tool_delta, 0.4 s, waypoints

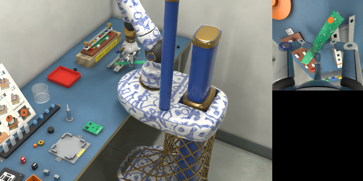R -34 1205 1680, -4 100 1, -18 -2 98, 31, tips 0 -24 132, 20 12 131, -20 12 132. Base. Camera 1275, 0 64 77, 100 0 0

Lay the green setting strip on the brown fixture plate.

R421511505495502443485t500502499i499499499m501499499 B500500500
